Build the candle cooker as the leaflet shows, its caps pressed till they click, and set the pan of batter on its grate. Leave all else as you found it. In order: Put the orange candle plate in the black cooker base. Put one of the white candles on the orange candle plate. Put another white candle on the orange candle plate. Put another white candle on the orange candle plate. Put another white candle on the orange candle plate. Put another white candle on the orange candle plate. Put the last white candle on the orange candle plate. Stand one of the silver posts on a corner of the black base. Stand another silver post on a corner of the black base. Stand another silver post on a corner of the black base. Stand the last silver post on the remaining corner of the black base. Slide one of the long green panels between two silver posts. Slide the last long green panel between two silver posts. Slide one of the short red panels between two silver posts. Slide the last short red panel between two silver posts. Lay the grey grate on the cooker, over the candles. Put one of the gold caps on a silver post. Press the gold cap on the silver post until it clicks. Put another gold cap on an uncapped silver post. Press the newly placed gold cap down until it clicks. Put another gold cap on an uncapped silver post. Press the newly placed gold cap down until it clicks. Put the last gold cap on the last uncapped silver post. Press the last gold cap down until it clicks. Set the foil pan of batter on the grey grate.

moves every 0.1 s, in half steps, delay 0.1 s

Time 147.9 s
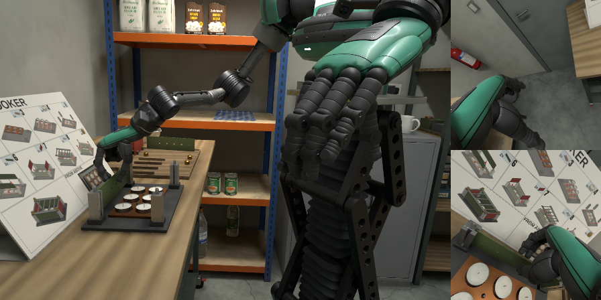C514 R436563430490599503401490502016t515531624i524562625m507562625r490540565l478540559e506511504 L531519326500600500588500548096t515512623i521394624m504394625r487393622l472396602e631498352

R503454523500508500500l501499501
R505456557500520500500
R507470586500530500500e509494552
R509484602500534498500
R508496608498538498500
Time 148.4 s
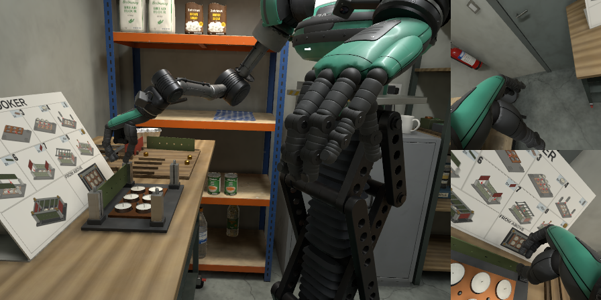C514 R437554447491599504403490521016t515531624i524562625m507562625r490540566l479539560e508510514 L531519326500600500588500548096t515512623i521394624m504394625r487393622l472396602e631498352

R508500610498540500500
R510500610500538500500
R510500608500538498500e523486552
R510500608500538498500e522484549
R508500608500538500500e524484546
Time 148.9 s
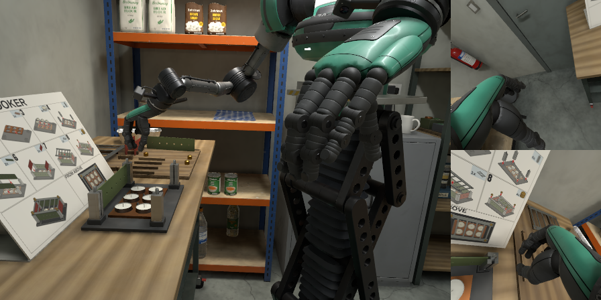C514 R439553476493600506416491553016t515531624i524562625m507562625r490540566l479539560e515507528 L531519326500600500588500548096t515512623i521394624m504394625r487393622l472396602e631498352

R510502608500538498500e525486542
R510500608500540498500
R510500608500540498500
R508500606500538500500
R508500606500538500500
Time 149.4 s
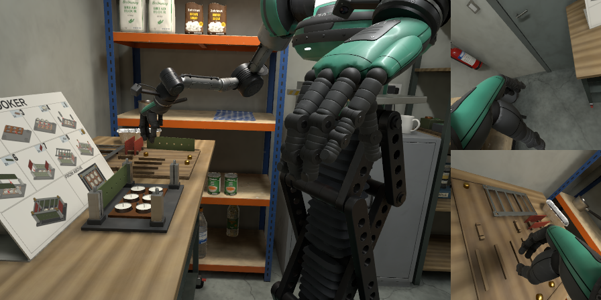C514 R441554505496600507440492580016t515531624i524562625m507562625r490540566l479539560e522504539 L531519326500600500588500548096t515512623i521394624m504394625r487393622l472396602e631498352

R508500606500538498500e521486527
R510500606500538498500e517486524
R508498606500538500500e518488518
R508500606500538500500e516492514
R508500606500538498500
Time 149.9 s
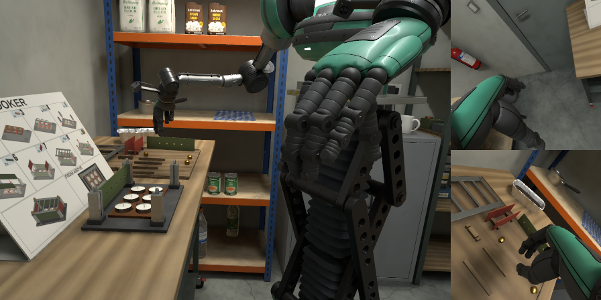C514 R444553534498600507472493596016t515531624i524562625m507562625r490540566l479539560e528500545 L531519326500600500588500548096t515512623i521394624m504394625r487393622l472396602e631498352

R508500606500538498500
R508500606500538498500
R509506602500536498500
R506512594502534500500
R504522573502526500500e486494500
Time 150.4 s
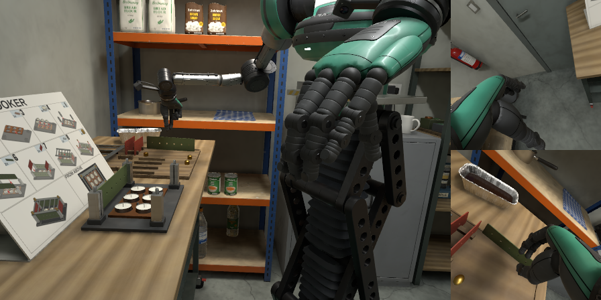C514 R446555562502600506505494600016t515531624i524562625m507562625r490540566l479539560e528500545 L531519326500600500588500548096t515512623i521394624m504394625r487393622l472396602e631498352

R504532547502516500500
R501528524500508500500
R501514508500504500500
hold
hold
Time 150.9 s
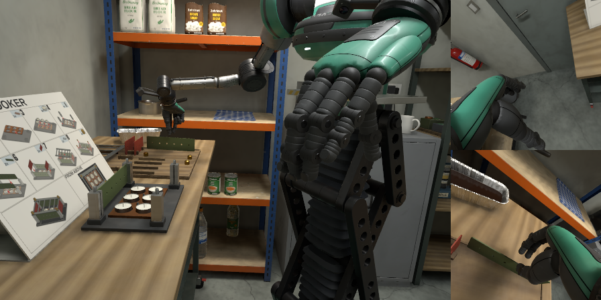C514 R446560569502600506514494599016t515531624i524562625m507562625r490540566l479539560e526500545 L531519326500600500588500548096t515512623i521394624m504394625r487393622l472396602e631498352

hold
R498516498
R498532498
R498536498
R498530500
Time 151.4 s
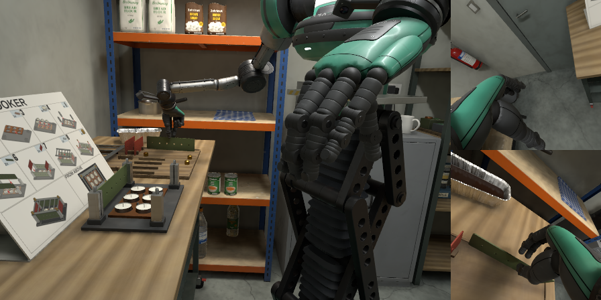C514 R446565568503600506514493599016t515531624i524562625m507562625r490540566l479539560e525501543 L531519326500600500588500548096t515512623i521394624m504394625r487393622l472396602e631498352

R500518500
hold
hold
Rt500503500i500498500m500498500
Rt500505500i500495500m500495500
Rt500505500
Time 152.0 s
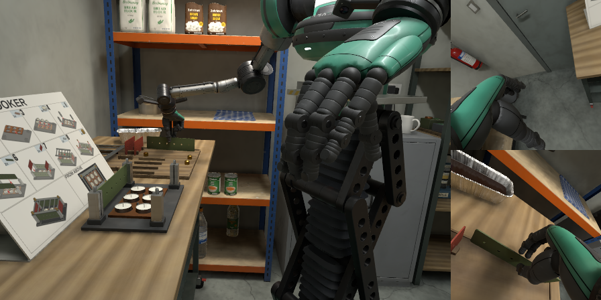C514 R446567568502600506514493599013t515533624i524561625m507561625r490540566l479539560e525502542 L531519326500600500588500548096t515512623i521394624m504394625r487393622l472396602e631498352

Rt500505500i499495500m500495500
Rt500504500i499495500m500495500
Rt500504500i500495500m500495500
Rt500505500i500495500m500495500
Rt500508497i499496498m499496498
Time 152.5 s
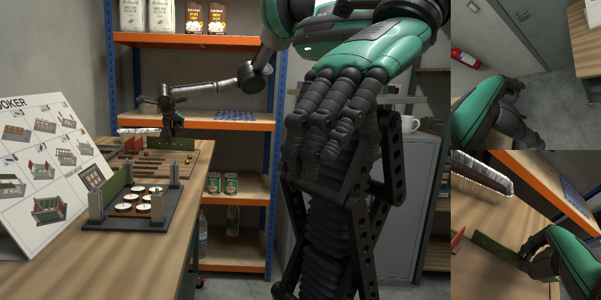C514 R446567568502600506514493599000t515539625i524554626m507554626r490540566l479539560e525502542 L531519326500600500588500548096t515512623i521394624m504394625r487393622l472396602e631498352

Rt503527487i497488494m498488493r500500497l500500498
Rt506542474i495481489m498481487
Rt508544469i494478487m499479485r500500497l501500497
Ri494477487m499478485r500500497
Rt507543471r500500497l501501497
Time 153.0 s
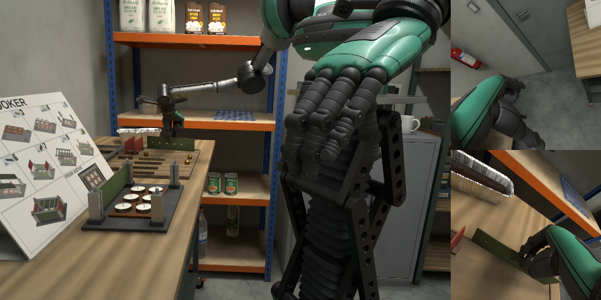C514 R446568568502600506514493599000t515542623i524552625m506553625r490540563l479539557e525502542 L531519326500600500588500548096t515512623i521394624m504394625r487393622l472396602e631498352

Rr500500497
Rr500500497l500500498
R500496500r500501497l500500498
R500476500
R500450500
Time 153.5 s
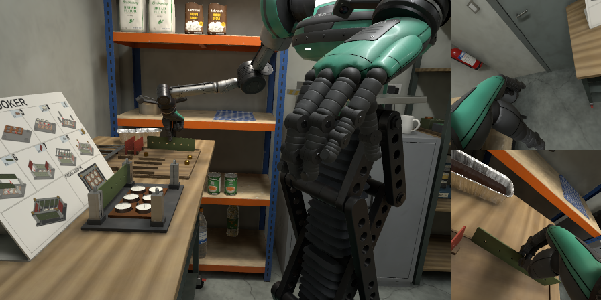C514 R446567568502600506514493599000t515542623i523552625m507552625r490541559l479540553e525501543 L531519326500600500588500548096t515512623i521394624m504394625r487393622l472396602e631498352

R501426494500498500500r500501498l500501498
R504412484500494500500e514478528
R509414459500484500500
R513430431500474500500r499501499l500501499
R516456411500468502500
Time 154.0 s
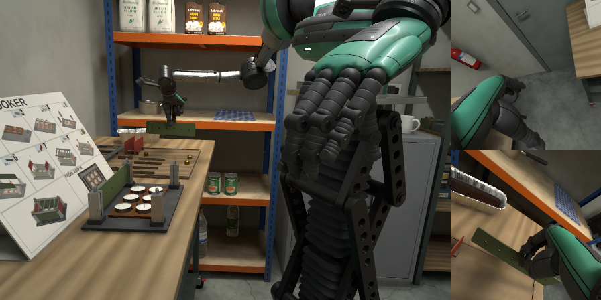C514 R447547562501600507506493600000t515542623i523552625m507552625r490542556l478541551e530498548 L531519326500600500588500548096t515512623i521394624m504394625r487393622l472396602e631498352

R517480399500464502500e526500505
R518494393500462500500e518498504
R518500393500460500500e510500501
R516502395500460500500e504502501
R516502395500462500500e498502500
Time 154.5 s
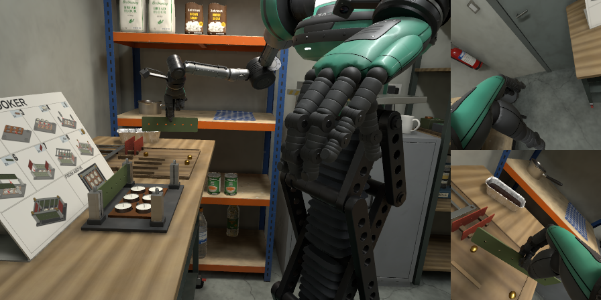C514 R452543535498600507472493596000t515542623i523552625m507552625r490542556l478542551e534498549 L531519326500600500588500548096t515512623i521394624m504394625r487393622l472396602e631498352

R516500393500462502500e490500497
R516500393500460502500e487500494
R516500395500460502500e481504491
R516500395498462500500e476508487
R516500395498462500500e472512482
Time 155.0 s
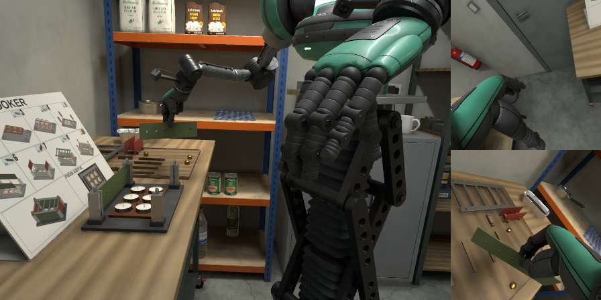C514 R456543506494600507440491579000t515542623i523552625m507552625r490542556l478542551e530499547 L531519326500600500588500548096t515512623i521394624m504394625r487393622l472396602e631498352

R514500395500462502500e471514476
R516500393500462502500e472518470
R516500393498462500500
R516500393498462500500
R514500393500460502500
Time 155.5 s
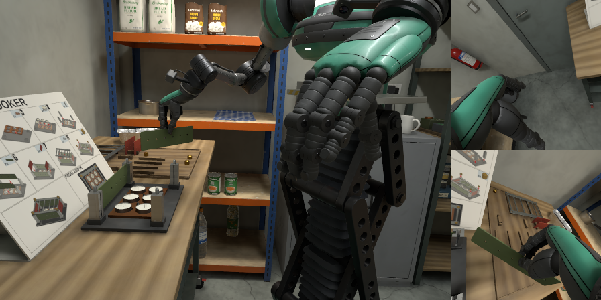C514 R461544478492600504416491554000t515542623i523552625m507552625r490542556l478542551e522504538 L531519326500600500588500548096t515512623i521394624m504394625r487393622l472396602e631498352

R516500393500460502500
R516500393498462500500
R516500393498462500500e475520446
R516500393500462500500e475518446
R515504399500464502500e479516447
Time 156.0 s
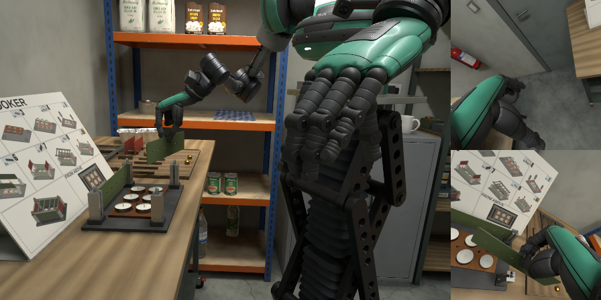C514 R465544449490600501403490520000t515542623i523552625m507552625r490542556l478542551e516510523 L531519326500600500588500548096t515512623i521394624m504394625r487393622l472396602e631498352

R514508407500466502500
R509518435500476500500
R505524462498486500500
R502518484
R500508498498498500500
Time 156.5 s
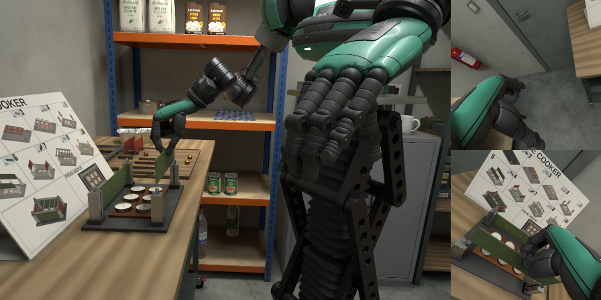C514 R468548430490599499401490498000t515542623i523552625m507552625r490542556l478542551e514513515 L531519326500600500588500548096t515512623i521394624m504394625r487393622l472396602e631498352

hold
hold
hold
R502500502
R502502502
R502506502
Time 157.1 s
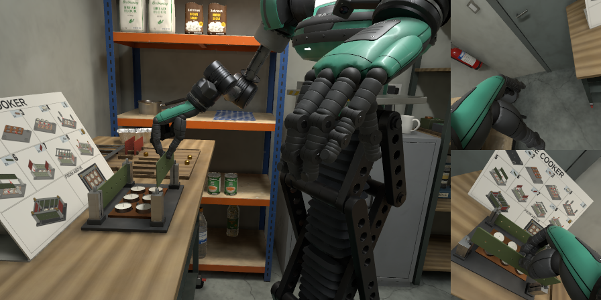C514 R469549431490599499401490498000t515542623i523552625m507552625r490542556l478542551e514513516 L531519326500600500588500548096t515512623i521394624m504394625r487393622l472396602e631498352

R500510502
R500508502
R499504504
R499506504
R500508502502500500500
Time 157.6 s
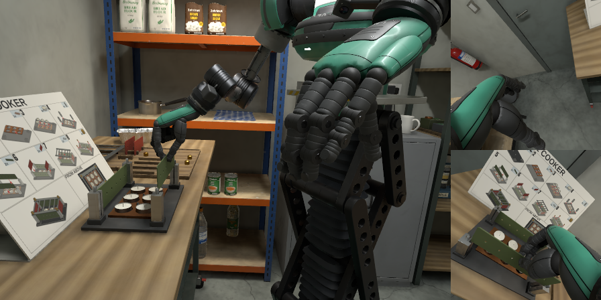C514 R469551431490599499401490498000t515542623i523552625m507552625r490542556l478542551e515513516 L531519326500600500588500548096t515512623i521394624m504394625r487393622l472396602e631498352

R500510498
R501508494504498501500
R501506494504498501500
R500504498
hold
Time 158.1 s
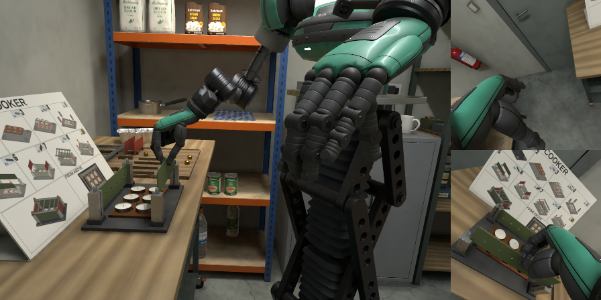C514 R469553431489599501401489497000t515542623i523552625m507552625r490542556l478542551e515513515 L531519326500600500588500548096t515512623i521394624m504394625r487393622l472396602e631498352

hold
hold
R500510500t507542472r500501500
R500520500
R502524500
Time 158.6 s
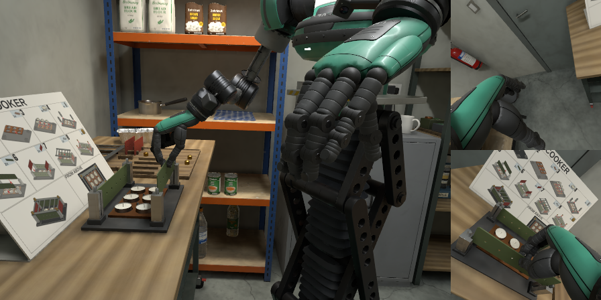C514 R469555431490599502401490497000t515542623i523552625m507552625r490543556l478542551e515514515 L531519326500600500588500548096t515512623i521394624m504394625r487393622l472396602e631498352

R500524500
R500524500
R500524500
R500524500
R500522500
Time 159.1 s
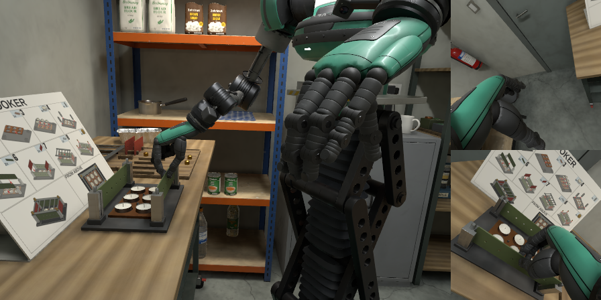C514 R469562431490599501401490497000t515542623i523552625m507552625r490543556l478542551e517514515 L531519326500600500588500548096t515512623i521394624m504394625r487393622l472396602e631498352

R500514502
hold
R500500500
hold
Rt504533481i496482491m498482489
Rt501512496i499494498m499494497
Rt500499500i501500500m500501500
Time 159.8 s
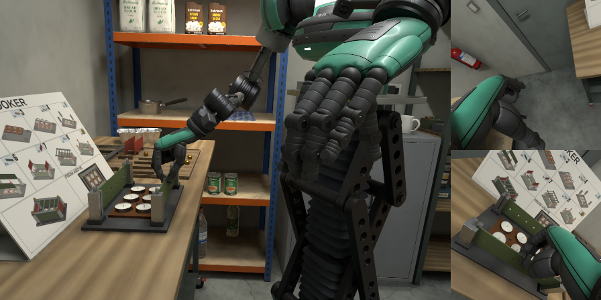C514 R469564431489599501401490497000t515542623i522553625m506552625r490543556l478542551e517515515 L531519326500600500588500548096t515512623i521394624m504394625r487393622l472396602e631498352

Rt500499500i501501500
Rt500499500i500502500m500502500
Rt500499499i499502499m500502499
Rt500495500i500506500m500506500r500499501l500499501
Rt500492500i500507500m500507500r500500503l501497503
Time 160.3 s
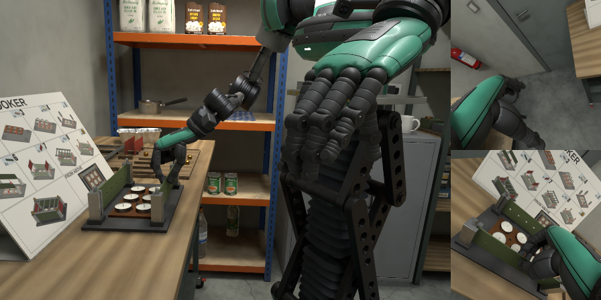C514 R469564431489599501401490497002t515539624i523556625m506556624r490543556l478542551e517515515 L531519326500600500588500548096t515512623i521394624m504394625r487393622l472396602e631498352

Rt500494501r500499504l500499504
Rr500497505l501499503
Rr500498506l501500505
hold
Rr500501503l500500504
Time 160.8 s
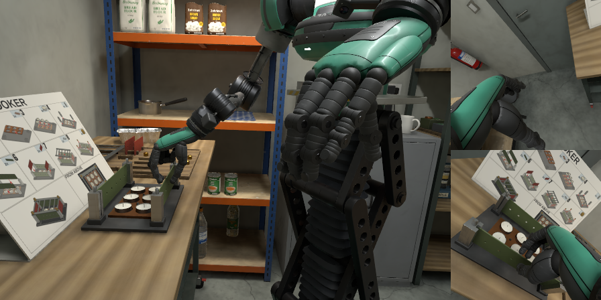C514 R469564431489599501401490497015t515532625i524562625m506562625r490540563l479539557e517515515 L531519326500600500588500548096t515512623i521394624m504394625r487393622l472396602e631498352

Rr500500502
hold
R500496500
R500482500e492494501
R500466500e488494500
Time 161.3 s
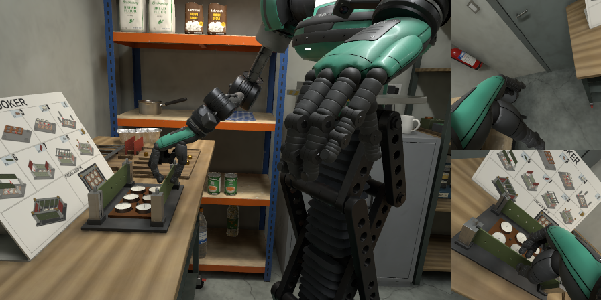C514 R469563431489599501401490497015t515532625i524562625m506562625r490540566l478539559e517514515 L531519326500600500588500548096t515512623i521394624m504394625r487393622l472396602e631498352

R500452500e488494500
R500444500
R500448500
R500460500
R500478500
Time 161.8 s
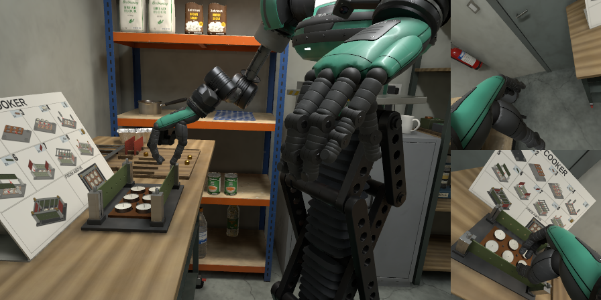C514 R469550431489599501401489497015t515532625i524562625m506562625r490540566l478539559e514513515 L531519326500600500588500548096t515512623i521394624m504394625r487393622l472396602e631498352

R500492500
hold
hold
B499498503
B498491512
B496480524
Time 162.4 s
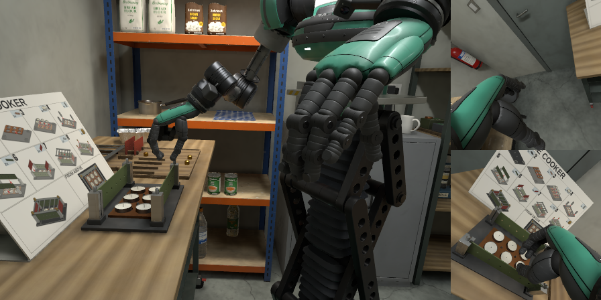C514 R469549430489599502401489495015t515532625i524562625m506562625r490540566l478539559e513513515 L533519326500600500587500549096t515512623i521394624m504394625r487393622l472396602e632498354

B494470536
B493463545
B492457552
B492454556
B492454556
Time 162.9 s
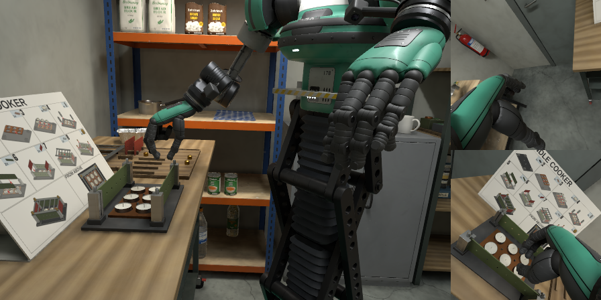C514 R466549432489599499403489478015t515532625i524562625m506562625r490540566l478539559e495513523 L546519341500600500577500563096t515512623i521394624m504394625r487393622l472396602e640498385

B493458553
B493463547
B495470538
B496478526
B498489514
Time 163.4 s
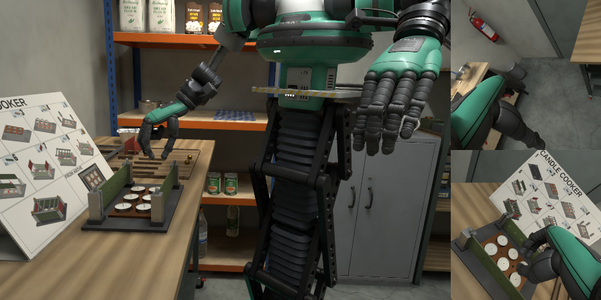C514 R462549433490599497408490463015t515532625i524562625m506562625r490540566l478539559e477513526 L556518356500600500566500575096t515512623i521394624m504394625r487393622l472396602e642498413

hold
hold
hold
hold
hold
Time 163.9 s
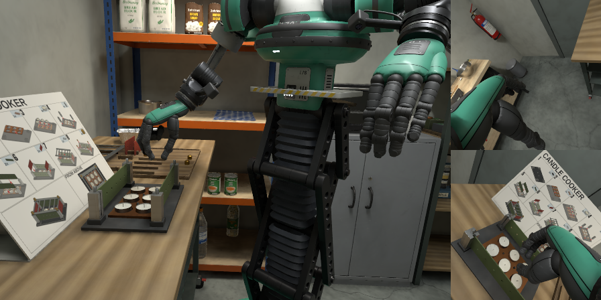C514 R463549431489599498408489463015t515532625i524562625m506562625r490540566l478539559e476513526 L558519355500600500566500575096t515512623i521394624m504394625r487393622l472396602e642498414

hold
hold
hold
hold
R500496500t500501500
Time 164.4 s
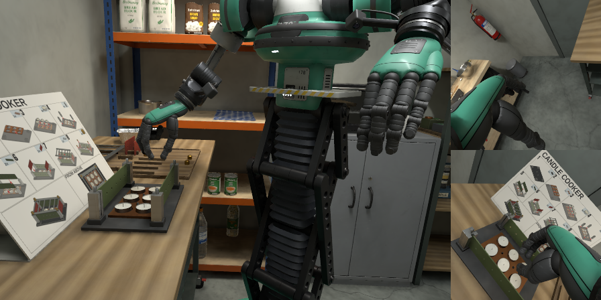C514 R463549432490599498408489463015t515532625i524562625m506562625r490540566l478539559e476513526 L557519355500600500566500575096t515512623i521394624m504394625r487393622l472396602e642498414

R496482512t500503499
R489468525500502500500t501509497i500497499m500497499r500500499l501500499
R477466549500506500500t500502499i500501500m500500501r501500500l501500500
R470470573500508498500t500507498i499497499m500497499r500500499l500500499
R462478590500508498500t501513496i499494498m500494497r500500497l500500497
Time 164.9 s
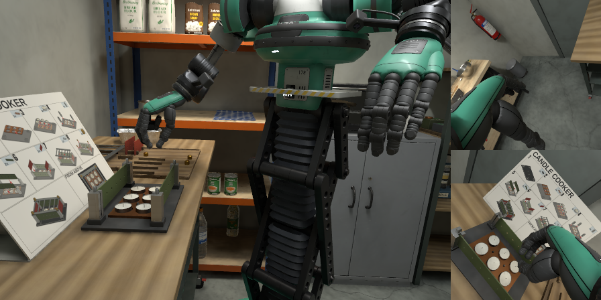C514 R458542442490599498406490466009t516538623i523561625m506561625r490540566l479539559e474510535 L557519355500600500566500575096t515512623i521394624m504394625r487393622l472396602e642498414

R459486597500508498500t502518493i499491497m499491496e477444596
R456492601502510500500t501512495i499494498r500500497e477430598
R455496599502510500500t499486504i501504502m500505503r500500502l500500502e479418594
R455498599500510498500t499485505r500500502l500500503e480400590
R457500597500510498500r500500502l500500502e477382580
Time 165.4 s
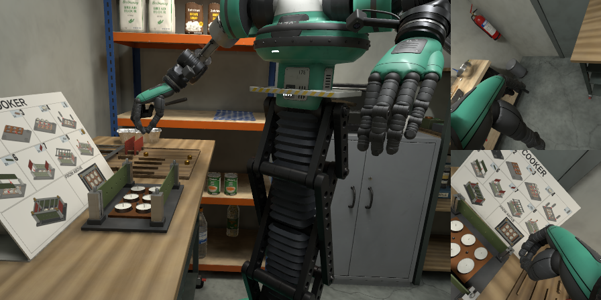C514 R446540468491600499404491474006t515538623i523559625m506559625r490540564l478539558e468489561 L557519355500600500566500575096t515512623i521394624m504394625r487393622l472396602e642498414

R465500584502510500500r500500502l500500502e476382557
R473500567502508500500e494412542
R474500559e538468547
R466500574502508498500e595522563
R457498595502510500500e635546564
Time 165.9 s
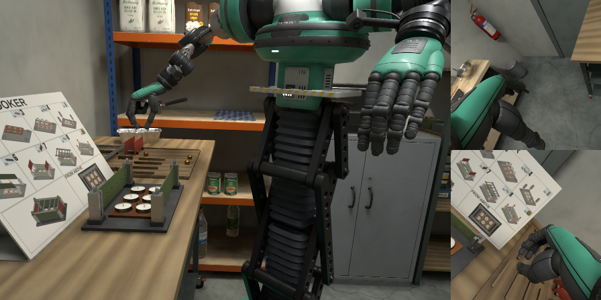C514 R437540488493600500402493481012t515533624i524561625m506560625r490540566l478539560e475474576 L557519355500600500566500575096t515512623i521394624m504394625r487393622l472396602e642498414

R456496605502510500500e645546549
R456498605502510500500e632542527
R454500603500512500500e614538509
R455502599500510500500e596540494
R455500597502510500500e579542484
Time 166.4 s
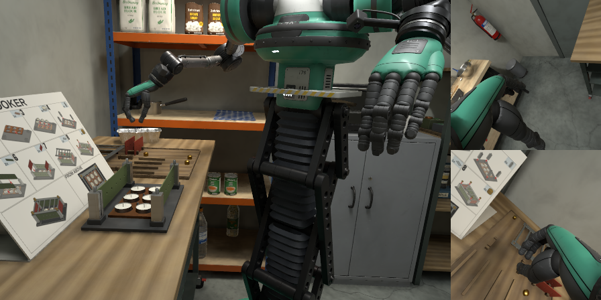C514 R425540515493600500401493490012t515533624i524561625m506560625r490540566l478539560e507485583 L557519355500600500566500575096t515512623i521394624m504394625r487393622l472396602e642498414

R457500599502510500500e562544476
R457504599500510500500e546544470
R457512599500510500500e531548464
R457524595502510500500e511532475
R460538590502508498500e495510493
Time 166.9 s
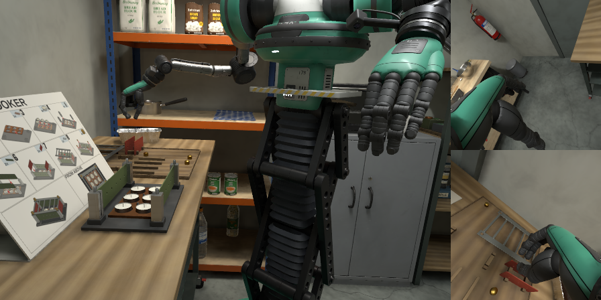C514 R413542542494600502400494499012t515533624i524561625m506560625r490540566l478539560e518495576 L557519355500600500566500575096t515512623i521394624m504394625r487393622l472396602e642498414

R466552576500508498500e488504498
R474564559500506500500e489508494
R483564536e491512491
R492554515502502502500e493512489
R497532504e497510492
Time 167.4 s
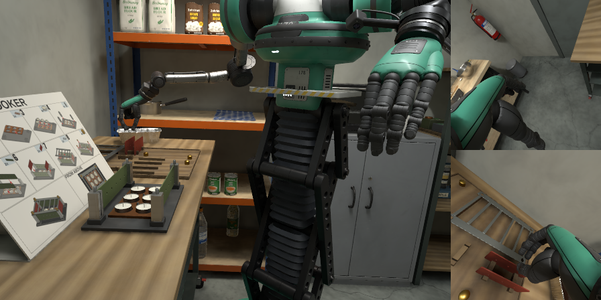C514 R407558556495600502400495504012t515533624i524561625m506560625r490540566l478539560e515497575 L557519355500600500566500575096t515512623i521394624m504394625r487393622l472396602e642498414

hold
hold
hold
hold
hold
R500518500
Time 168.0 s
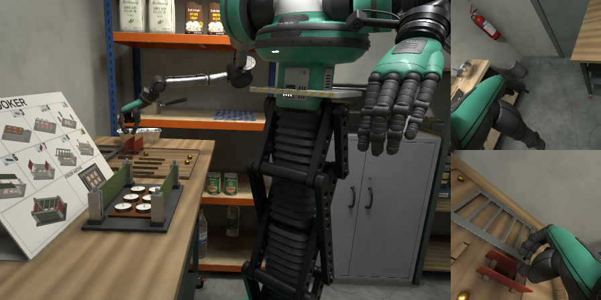C514 R407559556494600503400494504012t515533624i524561625m506560625r490540566l478539560e515498574 L557519355500600500566500575096t515512623i521394624m504394625r487393622l472396602e642498414

R500534500498498498500
R500538500
R500532500
R500520500
hold
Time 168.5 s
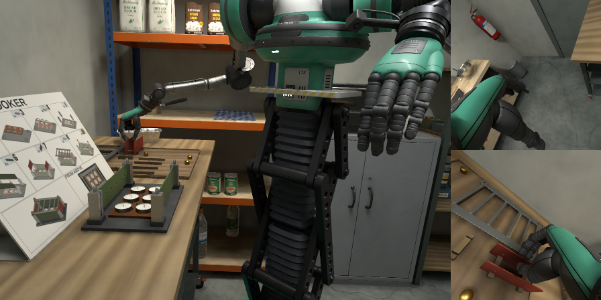C514 R407567556495600502400495503012t515533624i524561625m506560625r490540566l478539560e514500572 L557519355500600500566500575096t515512623i521394624m504394625r487393622l472396602e642498414

hold
Rt500503500i500498500m500497500
Rt500506500i500496500m500495500
Ri500496500
Rt500505500i500496500m500495500
Rt500505500i500496500m500495500
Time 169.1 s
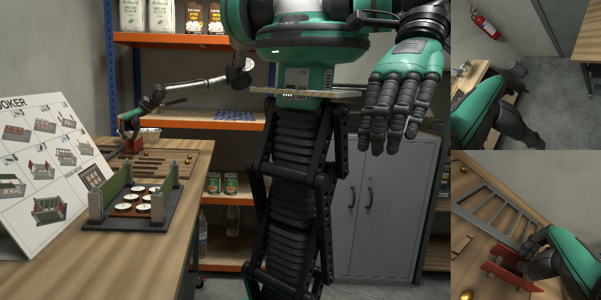C514 R407567556495600502400495503003t515538624i524557625m506556625r490540566l478539560e514500572 L557519355500600500566500575096t515512623i521394624m504394625r487393622l472396602e642498414

Ri500495500m500495500
Rt500500499i500495500m500500499
Rt502520492i498493497m499491495r500500499l501500498
Rt505537480i496485492m498483489r500500497l501500497
Rt508548468i494479488m498477485
